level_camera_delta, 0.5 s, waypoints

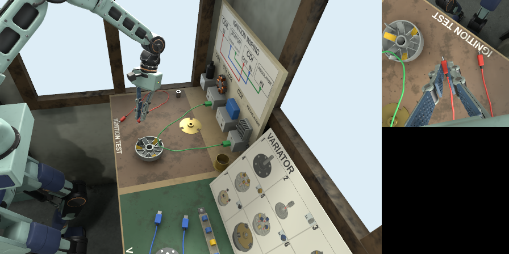R -133 729 745, -15 93 -34, -92 0 39, 11. Base. Camera 796, 6 72 69, 100 -9 0

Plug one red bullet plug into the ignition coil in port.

R527370521500433500489 B500500500
